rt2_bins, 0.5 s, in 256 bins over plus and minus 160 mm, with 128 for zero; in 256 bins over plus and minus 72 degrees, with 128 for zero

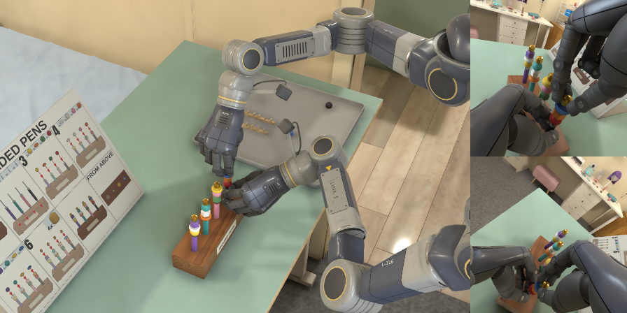R 521 -127 158, -1 -1 -100, 29 96 -1, 6, tips 14 34 125, 24 54 126, 7 57 126, -10 40 66, -21 39 59. L 522 -127 86, 74 -35 -58, -43 -90 0, 5, tips 14 -37 124, 21 -55 125, 4 -58 125, -12 -52 122, -28 -52 108. Base. Camera 393 808 1111, 9 -71 -70, -99 -12 0

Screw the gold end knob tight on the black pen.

0 128 128 128 128 128 46 255 128 130 128 128 128 128 128 127 128 128 128 125 128 128 126 128 128 128 128 128 128 255 128 128 128 128 128 128 128 128 128 128 128 128 128 128 128 128 128 128
